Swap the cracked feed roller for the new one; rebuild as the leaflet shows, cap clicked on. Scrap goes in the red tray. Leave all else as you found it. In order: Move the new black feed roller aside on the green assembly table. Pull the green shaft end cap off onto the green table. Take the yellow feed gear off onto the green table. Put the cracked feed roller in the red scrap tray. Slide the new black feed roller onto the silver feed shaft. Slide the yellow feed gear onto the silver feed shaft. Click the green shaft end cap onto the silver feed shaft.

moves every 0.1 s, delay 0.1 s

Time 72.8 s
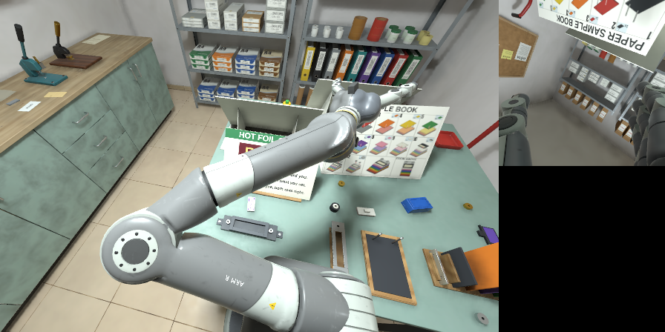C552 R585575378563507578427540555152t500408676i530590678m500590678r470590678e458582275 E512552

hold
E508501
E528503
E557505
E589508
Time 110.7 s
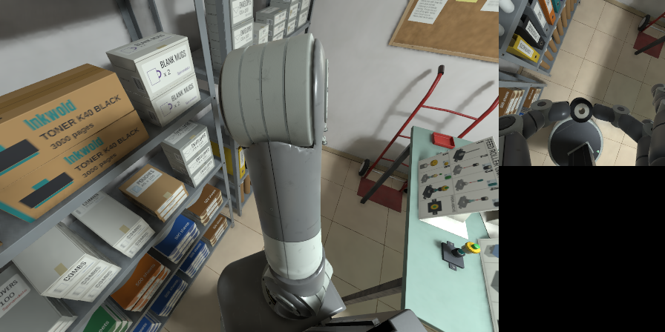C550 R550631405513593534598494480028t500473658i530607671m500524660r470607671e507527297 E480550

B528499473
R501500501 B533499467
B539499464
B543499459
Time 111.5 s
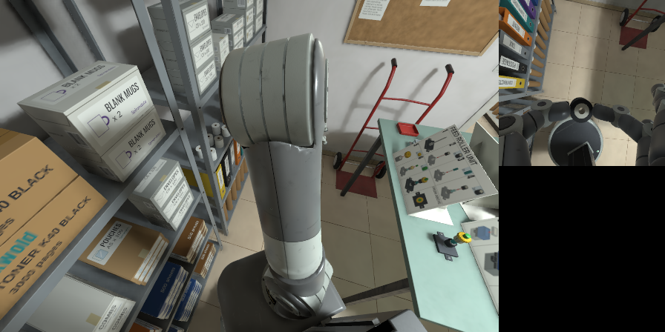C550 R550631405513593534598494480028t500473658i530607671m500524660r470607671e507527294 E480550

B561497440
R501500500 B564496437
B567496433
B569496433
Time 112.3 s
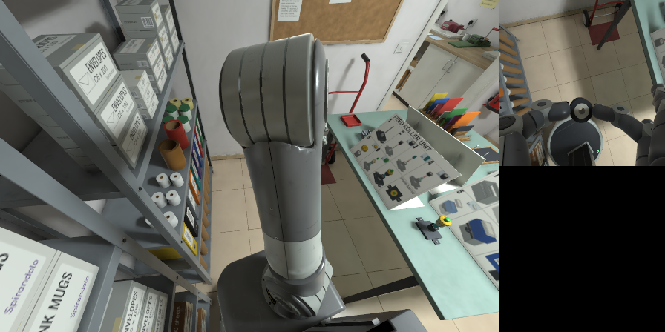C550 R550631405513593534598493480028t500473658i530607671m500524660r470607671e508527293 E480550

B573495429
B573495428
B572495428
B571495430
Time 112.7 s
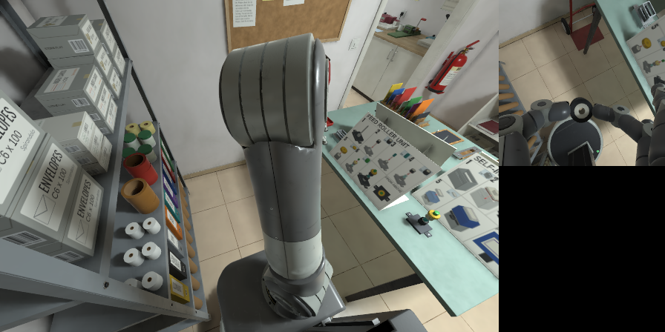C550 R550631405513593534598493480028t500473658i530607671m500524660r470607671e507527297 E480550

R501500499 B570495432
B568495434
B566495436
B563495439
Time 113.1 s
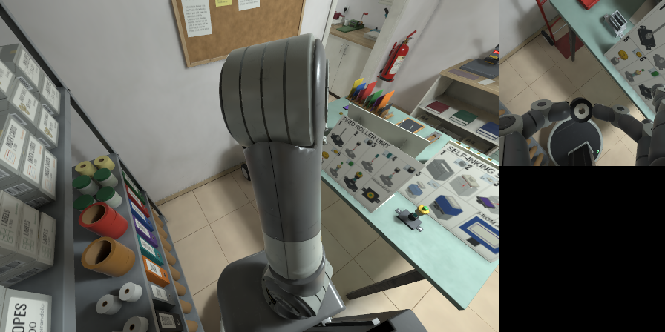C550 R550631405513593534598493480028t500473658i530607671m500524660r470607671e507527297 E480550

B560496442
B557496446
B554497449
B550497454
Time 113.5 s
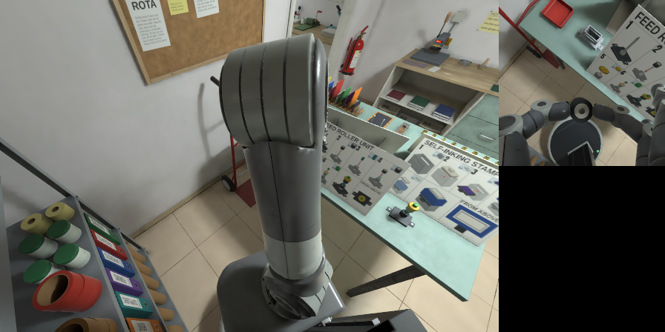C550 R550631405513593534598494480028t500473658i530607671m500524660r470607671e507527297 E480550

B546497458
B541498463
R500499499 B537498468
B532499472
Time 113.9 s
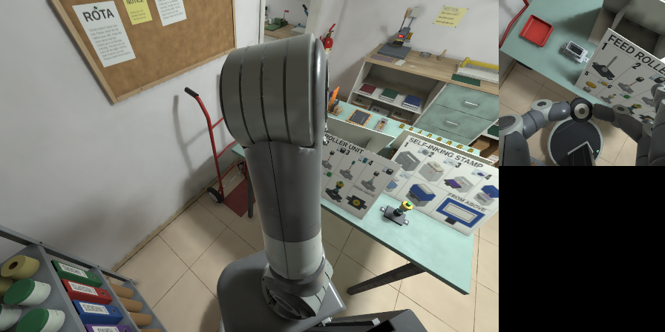C550 R550631405513593534598494480028t500473658i530607671m500524660r470607671e507527297 E480550

R500500500 B527499478
B522499482
R499499499 B517499487
B512499492
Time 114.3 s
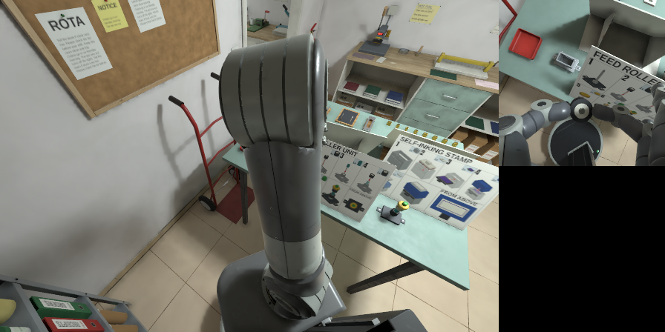C550 R550631405513593534598494480028t500473658i530607671m500524660r470607671e507527297 E480550

B507500495
B503500496
B502500491
B505499480
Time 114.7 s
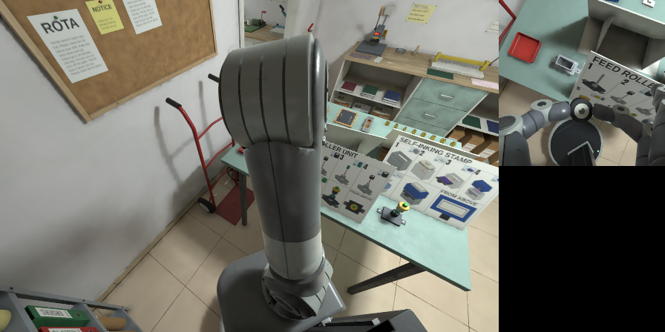C550 R550631405513593534598494480028t500473658i530607671m500524660r470607671e507527297 E480550

R501500501 B508499469
B511499462
R501500500 B514499454
B517499447
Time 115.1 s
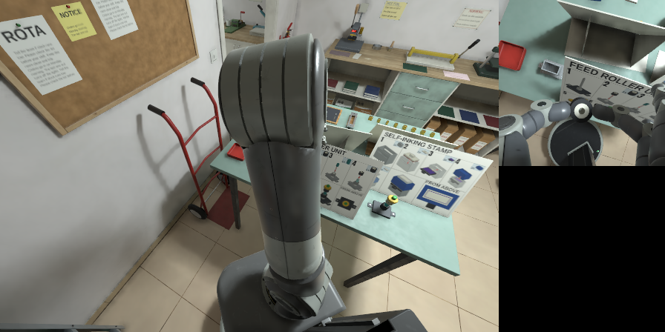C550 R550631405513593534598493480028t500473658i530607671m500524660r470607671e507527298 E480550

B519499440
R501501501 B520498435
B522498430
B523498427
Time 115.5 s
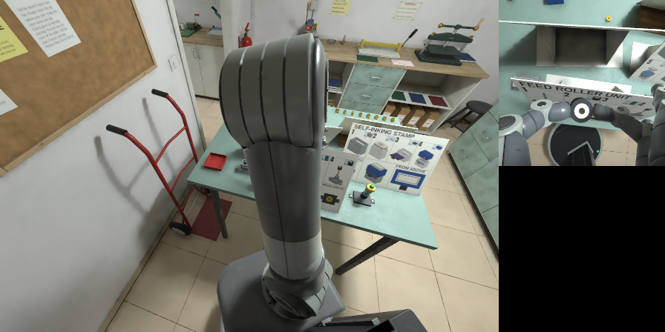C550 R550631405513593534598493480028t500473658i530607671m500524660r470607671e507527298 E480550

B523498426
B523498425
B522498428
B521498429
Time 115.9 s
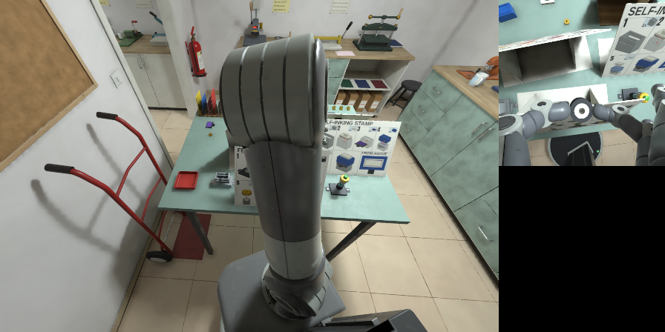C550 R550631405513593534598494480028t500473658i530607671m500524660r470607671e507527297 E480550

B520498433
B519498439
B517499446
B514499453
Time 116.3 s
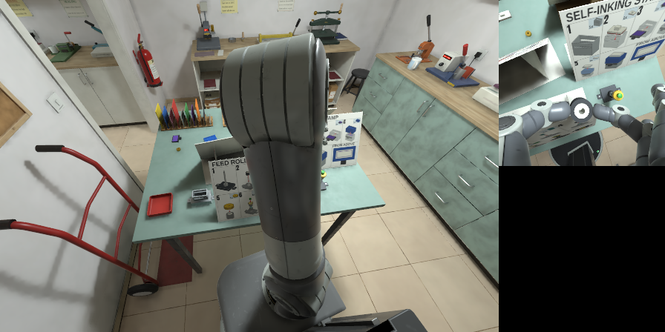C550 R550631405513593534598494480028t500473658i530607671m500524660r470607671e507527297 E480550

B511499460
R499499499 B509499469
B506499478
B503499488
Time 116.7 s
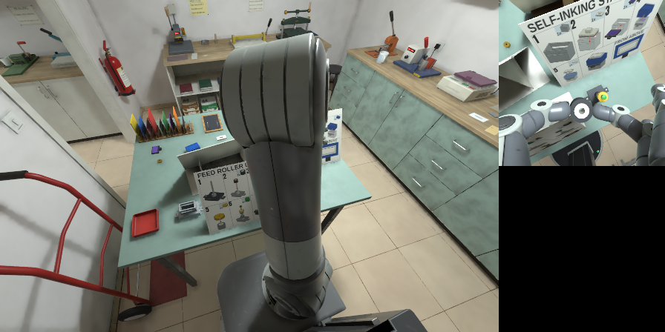C550 R550631405513593534598494480028t500473658i530607671m500524660r470607671e507527297 E480550

R499500500
hold
R500500500
hold
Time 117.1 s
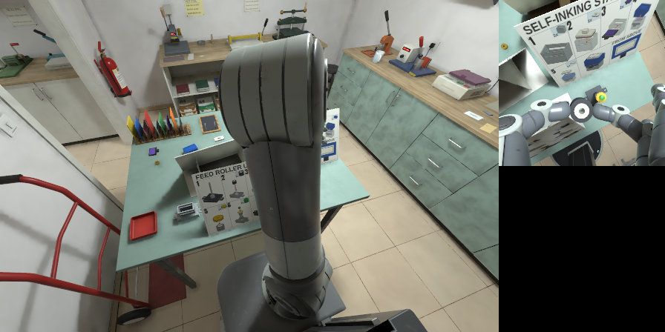C550 R550631405513593534598494480028t500473658i530607671m500524660r470607671e507527297 E480550

hold
hold
hold
R506508501500501500500 B500500500
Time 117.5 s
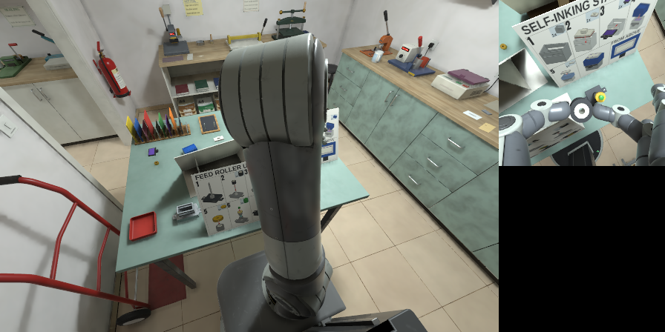C550 R550631405513593534598494480028t500473658i530607671m500524660r470607671e507527297 E480550

R514517501500502500500m500496498
R522527503500504500500i500501499r500501499
R527534503500505500500t500501500i500502498r500502498
R530538503500505500500i500503498m500497499r500503498
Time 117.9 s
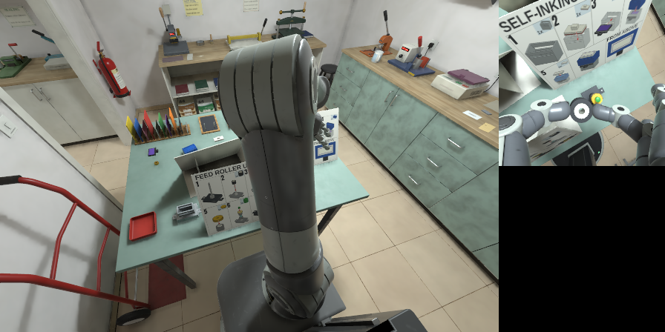C550 R558642406515593533597494475028t500473658i530607670m500524660r470607670e506531307 E480550

R531539503501505500500i500503498r500503498
R531539503501505499500i500503498r500503498
R531539503501506499500
R531539503501506500500
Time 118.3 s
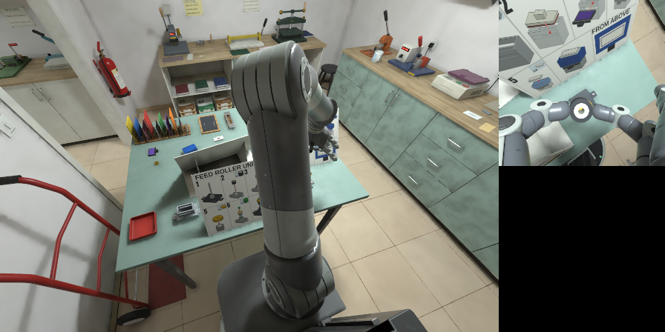C550 R570657408517593532595493468029t500472658i530610668m500524660r470610668e508536319 E480550

R531538503500505500500
R531538503500505500500i500502499m500498499r500502499
R531539504501505499500
R531539503501505499500
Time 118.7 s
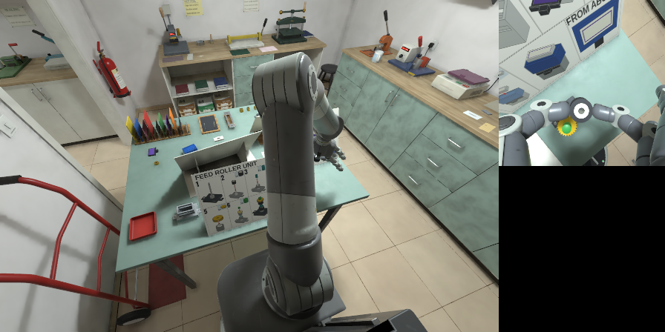C550 R586677410520593530591493460029t500472658i530613666m500524660r470613666e519547337 E480550

R531538503501506500500t500502499
R531539504501506500500
R530539504501505499500
R529538503501505499500
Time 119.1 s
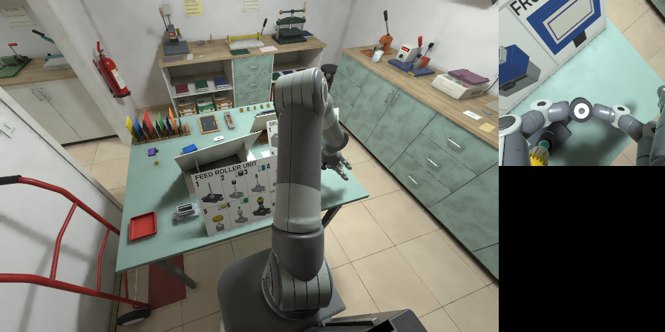C550 R598692411522593528588493453029t500472658i530613666m500524660r470613666e527556346 E480550

R527536503501505500500
R518532503
R508528502
R502519501
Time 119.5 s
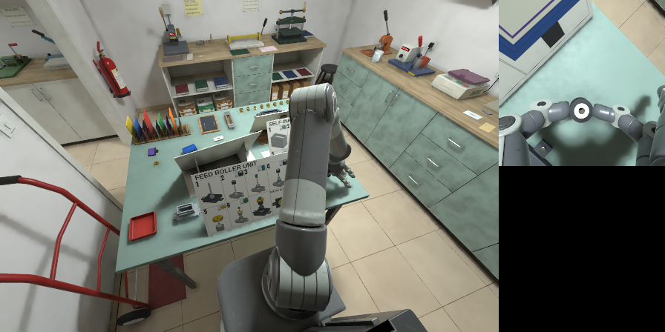C550 R607708412523593527585494448029t500472658i530613666m500524660r470613666e538567354 E480550

R500512500500501499500
R500505500
hold
hold
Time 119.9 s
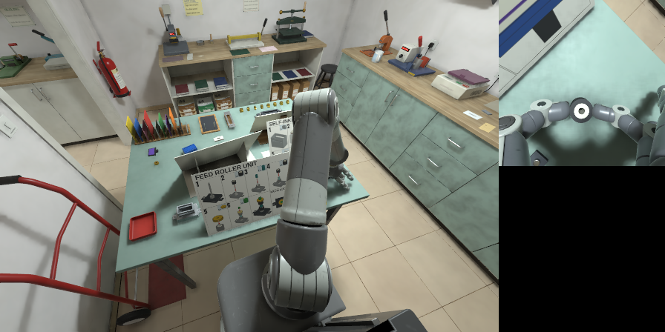C550 R608712412525593527585493447029t500472658i530613666m500524659r470613666e541571356 E480550

hold
Rt500501500m500499500
Rt500499500m500499500
R500500500t500498500m500501500
Rt500497500m500503500
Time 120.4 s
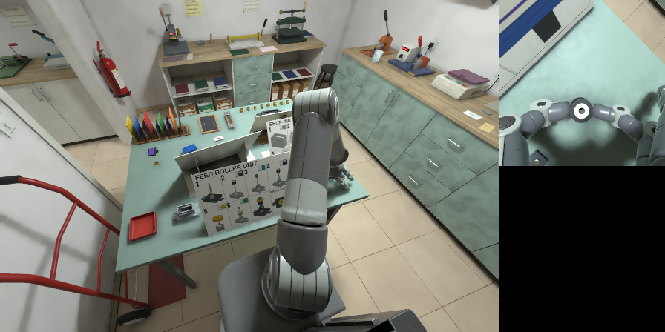C550 R608712412525593527585493447029t500472658i530613666m500525660r470613666e541571356 E480550

Rt500496500m500504500
Rt500497500
Ri500505496r500505496
Ri500508494m500501500r500508494
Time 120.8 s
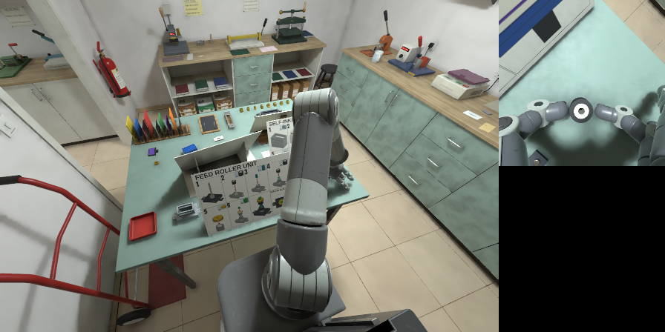C550 R608712412525593527585493447036t500468658i530613666m500528660r470613666e541571356 E480550

Ri500509493m500501500r500509493
Ri500507494r500507494
R500496500i500505496r500505496
R500488500
